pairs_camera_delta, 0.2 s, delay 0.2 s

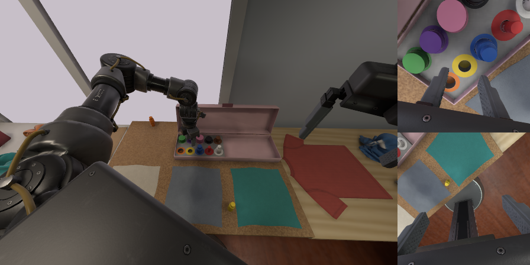R 255 20 232, 0 68 73, 87 37 -34, 110. L -42 44 717, 0 68 73, 48 64 -60, 45. Base. Head 30 47. Camera 1463, 0 -68 -73

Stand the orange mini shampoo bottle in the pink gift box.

R: position x=-1 y=+0 z=+0 rotation rx=+0.0 ry=+0.0 rz=+0.0 | L: position x=-86 y=-18 z=+17 rotation rx=-0.1 ry=+0.0 rz=+0.1 | base forward=+0 left=+0 turn_left=+0.0 | head pan=-0.1 tilt=+0.1
